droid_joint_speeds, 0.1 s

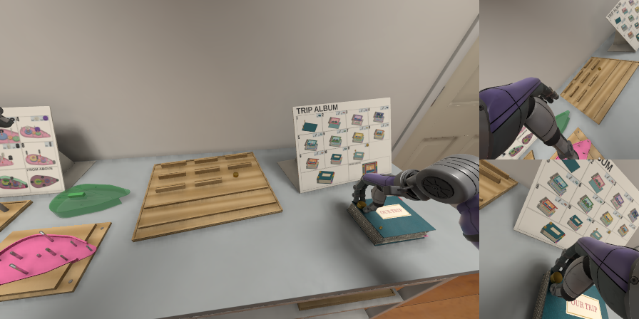R joints 69 58 -35 107 51 -73 28, 557 -291 60, -1 -2 -100, 99 11 -1, 20, tips 14 30 124, 24 65 125, 6 64 125, -10 42 57. L joints 98 119 -23 125 116 -85 21, 290 380 362, 0 0 -100, -100 0 0, 96, tips 15 12 123, 21 -106 124, 4 -106 125, -13 -107 122. Torso joints 379. Base. Head 9 36. Camera 188 14 453, 79 13 -59, 16 -99 0

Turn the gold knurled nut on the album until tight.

[0.35, 0.01, -0.20, -0.78, 1.65, 0.19, -2.71, 0.77, 0.000, 0.000, 0.000, 0.000, 0.000, 0.000, 0.000, 0.000, 0.000, 0.000, 0.000, 0.000, 0.00, 0.00, 0.00, 0.00, 0.00, 0.00, 0.00, 0.00, 0.000, 0.000, 0.000, 0.000, 0.000, 0.000, 0.000, 0.000, 0.000, 0.000, 0.000, 0.000, 0.001, 0.000, 0.000, 0.00, 0.00, 0.00]
